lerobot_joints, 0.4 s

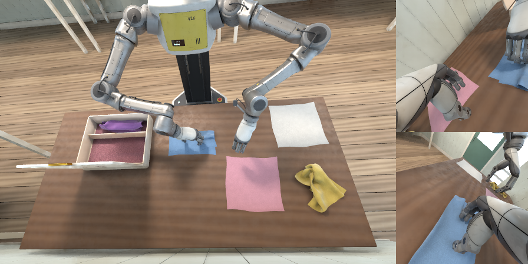R joints 58 39 -67 105 80 -54 -20, 572 -5 27, 0 -1 -100, 0 100 -1, 59, tips 12 13 134, 25 88 135, 7 88 135, -11 89 131. L joints 67 71 -86 119 44 -43 59, 630 236 101, 0 0 -100, -91 42 0, 53, tips 13 -16 134, 25 -85 135, 7 -85 136, -11 -86 131. Torso joints 708. Base. Camera 1006 108 999, -44 -7 -89, 1 100 -9
{"right_j1.pos": 57.6, "right_j2.pos": 39.1, "right_j3.pos": -66.8, "right_j4.pos": 104.9, "right_j5.pos": 79.5, "right_j6.pos": -54.5, "right_j7.pos": -20.2, "right_grip.pos": 57, "right_thumb_x.pos": 12.5, "right_thumb_y.pos": 13.5, "right_thumb_z.pos": 134.0, "right_index_x.pos": 24.8, "right_index_y.pos": 88.3, "right_index_z.pos": 135.5, "right_middle_x.pos": 6.6, "right_middle_y.pos": 88.5, "right_middle_z.pos": 135.4, "right_ring_x.pos": -11.1, "right_ring_y.pos": 89.0, "right_ring_z.pos": 131.3, "left_j1.pos": 66.5, "left_j2.pos": 71.4, "left_j3.pos": -86.1, "left_j4.pos": 119.2, "left_j5.pos": 44.0, "left_j6.pos": -42.6, "left_j7.pos": 59.0, "left_grip.pos": 51, "left_thumb_x.pos": 13.0, "left_thumb_y.pos": -16.4, "left_thumb_z.pos": 133.9, "left_index_x.pos": 25.0, "left_index_y.pos": -84.9, "left_index_z.pos": 135.3, "left_middle_x.pos": 6.6, "left_middle_y.pos": -85.3, "left_middle_z.pos": 135.5, "left_ring_x.pos": -11.3, "left_ring_y.pos": -86.0, "left_ring_z.pos": 131.4, "t1.pos": 707.7, "forward.pos": 0.0, "left.pos": 0.0, "turn_left.pos": 0.0}

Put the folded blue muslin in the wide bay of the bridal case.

{"right_j1.pos": 57.0, "right_j2.pos": 38.8, "right_j3.pos": -67.1, "right_j4.pos": 104.3, "right_j5.pos": 79.1, "right_j6.pos": -54.0, "right_j7.pos": -20.6, "right_grip.pos": 57, "right_thumb_x.pos": 12.8, "right_thumb_y.pos": 13.2, "right_thumb_z.pos": 134.0, "right_index_x.pos": 24.7, "right_index_y.pos": 87.8, "right_index_z.pos": 135.5, "right_middle_x.pos": 6.7, "right_middle_y.pos": 87.8, "right_middle_z.pos": 135.4, "right_ring_x.pos": -11.1, "right_ring_y.pos": 89.2, "right_ring_z.pos": 131.3, "left_j1.pos": 66.5, "left_j2.pos": 71.4, "left_j3.pos": -86.1, "left_j4.pos": 119.2, "left_j5.pos": 44.0, "left_j6.pos": -42.6, "left_j7.pos": 59.0, "left_grip.pos": 51, "left_thumb_x.pos": 13.4, "left_thumb_y.pos": -16.9, "left_thumb_z.pos": 134.0, "left_index_x.pos": 24.9, "left_index_y.pos": -84.6, "left_index_z.pos": 135.4, "left_middle_x.pos": 6.6, "left_middle_y.pos": -85.4, "left_middle_z.pos": 135.5, "left_ring_x.pos": -11.3, "left_ring_y.pos": -85.7, "left_ring_z.pos": 131.4, "t1.pos": 707.8, "forward.pos": 0.1, "left.pos": 0.1, "turn_left.pos": 0.0}
